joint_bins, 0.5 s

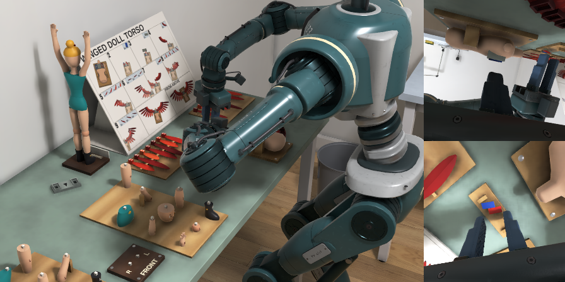R joints 77 16 -94 98 70 -86 -163, 420 -9 35, 10 -4 -99, -91 39 -11, 27. L joints 48 71 -84 125 -38 30 -95, 297 88 90, -1 -94 -33, 100 -1 0, 0. Torso joints 314. Base. Camera -338 1396 909, 41 -76 -50, -88 -47 1

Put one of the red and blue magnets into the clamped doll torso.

124 125 124 124 123 130 128 63 128 128 128 128 128 128 128 2 128 128 128 128
